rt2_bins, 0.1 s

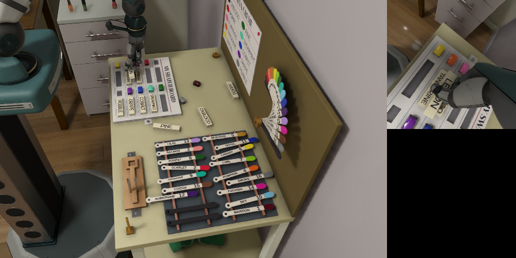R 364 225 849, -4 -60 -80, 5 80 -60, 0, tips 51 50 116, 20 45 119, 5 40 64. Base. Camera 444 -781 1633, 9 66 -75, 99 -12 2

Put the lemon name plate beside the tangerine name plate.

0 117 128 128 129 127 130 255 128 128 128 128 128 128 128 128 128 128 128 128
